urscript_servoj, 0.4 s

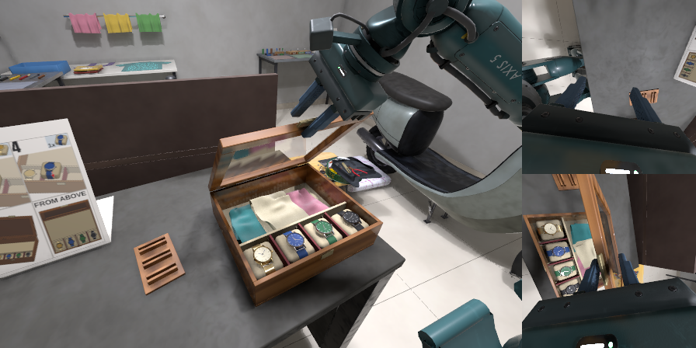R joints 97 69 -58 121 -83 88 -44, 425 -239 302, 52 30 -80, 82 8 56, 34. L joints 147 69 -123 134 -60 90 140, 296 249 201, 1 -7 -100, 98 -18 2, 80. Torso joints 257. Base. Head -22 36. Camera 111 -33 451, 76 -30 -58, -37 -93 0
servoj([1.6937, 1.2014, -1.0089, 2.1184, -1.4420, 1.5381, -0.7717]) # right
rq_move(177) # right
servoj([2.5710, 1.2030, -2.1457, 2.3313, -1.0515, 1.5634, 2.4362]) # left
rq_move(70) # left
set_torso([0.257])
set_base([0.000, 0.000, 0.0000])
set_head([-0.3794, 0.6206])

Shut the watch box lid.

servoj([1.6158, 1.3345, -0.9810, 2.2088, -1.3639, 1.4013, -0.8228]) # right
rq_move(158) # right
